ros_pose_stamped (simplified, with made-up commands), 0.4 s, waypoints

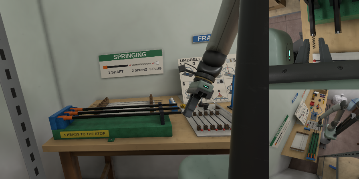R 270 154 73, -22 47 -85, 97 4 -23, 18. Camera -229 264 289, 96 15 -22, 13 -99 -9
pose: {position: {x: 0.2698, y: 0.1541, z: 0.0733}, orientation: {x: -0.688, y: -0.673, z: -0.089, w: 0.256}}
gripper: {position: 0.0181}

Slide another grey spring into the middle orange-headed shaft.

pose: {position: {x: 0.2850, y: 0.1638, z: 0.1150}, orientation: {x: -0.687, y: -0.672, z: -0.092, w: 0.260}}
